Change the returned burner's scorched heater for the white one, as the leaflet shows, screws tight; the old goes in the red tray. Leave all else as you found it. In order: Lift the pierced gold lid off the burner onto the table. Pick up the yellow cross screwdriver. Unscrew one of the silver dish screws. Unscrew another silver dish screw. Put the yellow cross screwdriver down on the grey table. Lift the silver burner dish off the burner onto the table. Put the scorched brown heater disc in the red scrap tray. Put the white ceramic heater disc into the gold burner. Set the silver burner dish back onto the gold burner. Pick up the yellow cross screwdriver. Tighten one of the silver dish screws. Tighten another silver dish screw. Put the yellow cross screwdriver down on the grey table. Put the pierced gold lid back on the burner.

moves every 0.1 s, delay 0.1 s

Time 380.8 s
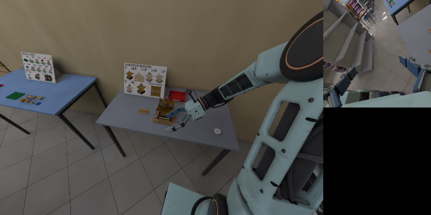C546 R501615334416551482506542590138e554515288

hold
B502499504
B506497514
B513494529
B519492543
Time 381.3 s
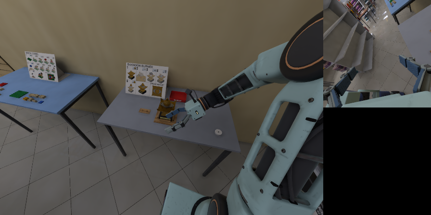C546 R502615334416551482506542590138e554515289

B525490554
B529489563
B532488569
B533487573
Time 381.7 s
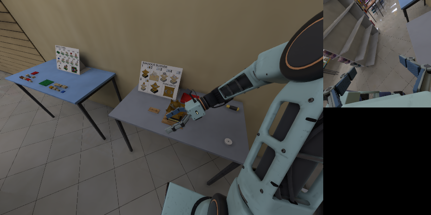C546 R501615334416551482506542590138e554515288

B534487574
B533487572
B530488567
B526490558
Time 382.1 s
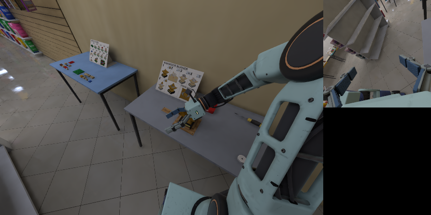C546 R501615334416551481506542590138e554515287

B521492547
B515494534
B509496521
hold
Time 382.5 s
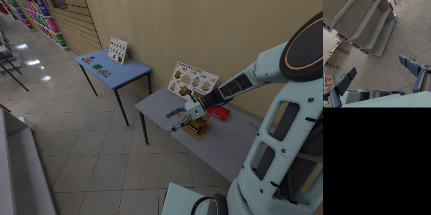C546 R501615334416551481506542590138e554515288

hold
R519501511498507491460 B500500500
R539503524495514481460
R550504530494518477460
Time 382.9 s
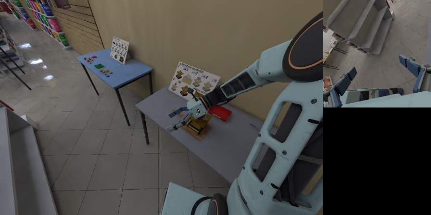C546 R510615339422561488521544588132e552513285

R551505531495520477460
R552504532497523477460
R553504532499525478460
R553505532501525480460
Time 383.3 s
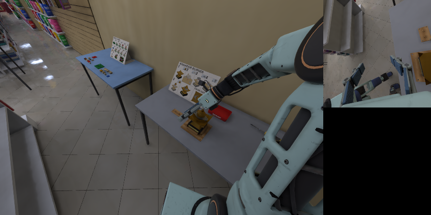C546 R532617353444583506560535571077e549510280

R553506533502526481467
R553506533504528482500
R552505532506528483500
R550505530508526485500
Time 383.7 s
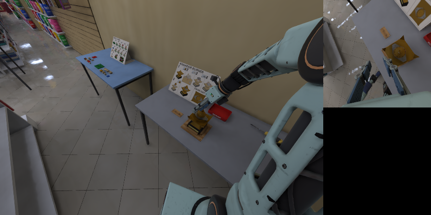C546 R554620367473593527590514542044e547509278

R544504527509523488500
R527503517506515492500
R509501506
hold
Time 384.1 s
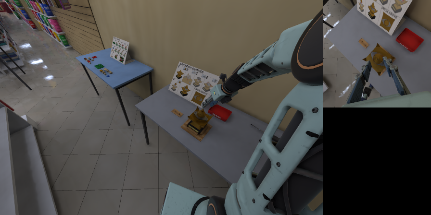C546 R566621374491592538598501521044e545509279

hold
hold
R499512502
R497524505
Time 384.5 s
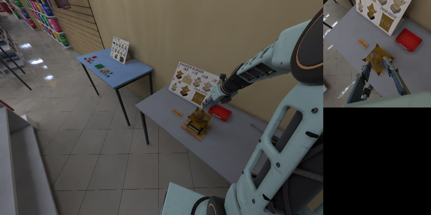C546 R566622375492592539598500521044e546509280

R497529508
R498526509
R498523508
R498520508
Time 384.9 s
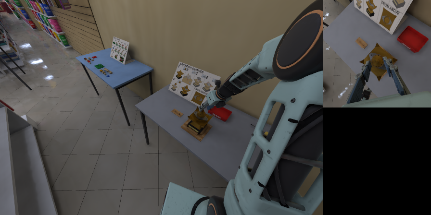C546 R565635378491592538598500522044e548514288

R499512505
hold
R500500500
R500500500501500500467
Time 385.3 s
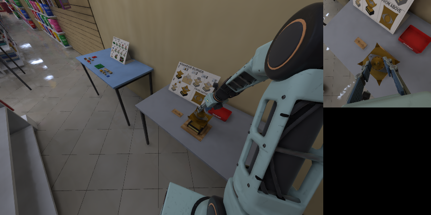C546 R565637379492592539598500521044e548515290

hold
R500500500500500500500
hold
hold
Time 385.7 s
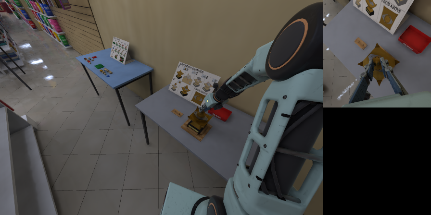C546 R564637379491592539598500521015e549515290

hold
hold
R500500500500500500495
R500500500500500500504
hold
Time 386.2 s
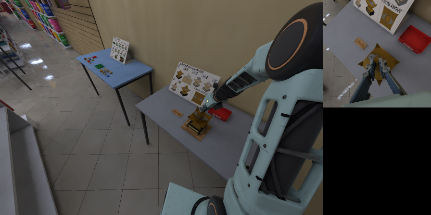C546 R564637379491592539598500522015e549515290

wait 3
R501488500
R502477499
R506477498500501500500
R513486497500503500500
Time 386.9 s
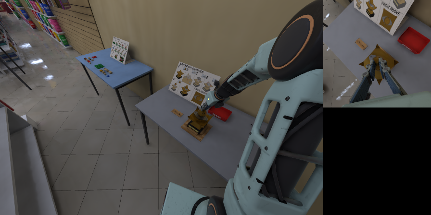C546 R565631379492592539598500521015e547513287

R530492493499506500500
R546495488499509500500
R554498486500510500500
R557500485500510500500
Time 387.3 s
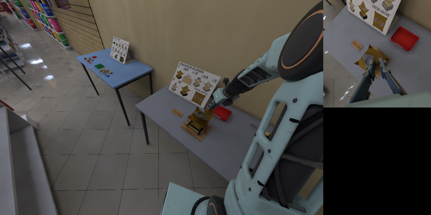C546 R580628376495592539599500511015e551512285

R556500485499510500500
R557501484500511499500
R556506485500511499500
R554513485500511499500
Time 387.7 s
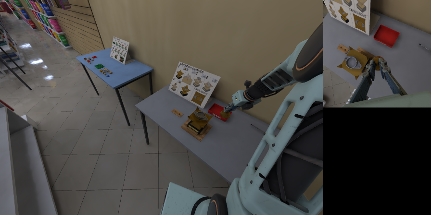C546 R607629368502592539600500494015e558515287

R549525487500510499500
R542535488501508499500e531518510
R532544491501507499500e533521511
R525551493501506500500
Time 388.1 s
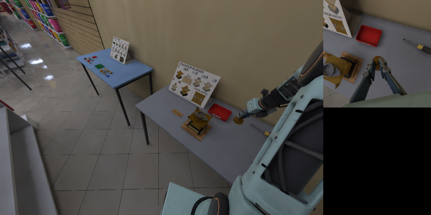C546 R625640364507592539598500483015e570522292

R518555495501505500500
R515554496501504499500
R510544497
R505532499500501500500
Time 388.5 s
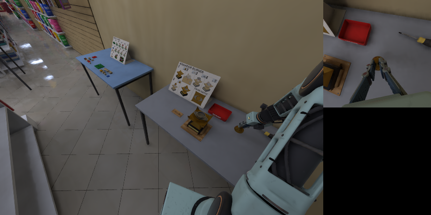C546 R633663362510592539597500476015e584534296

R502524500500501500500
R500520500500501500529
R500512500
R500503500
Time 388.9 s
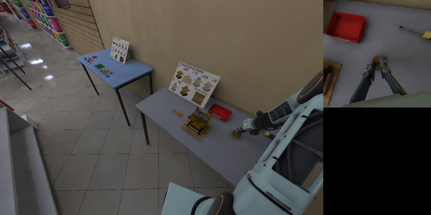C546 R634673361510592538597500475022e589540298

hold
hold
hold
hold
hold
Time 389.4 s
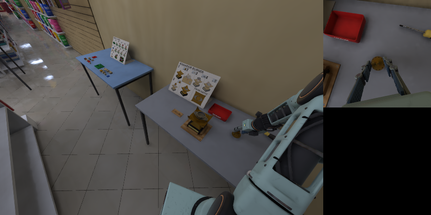C546 R634673361510592539597500475044e589540297

R499486498
R499472496
R499465496
R499469497
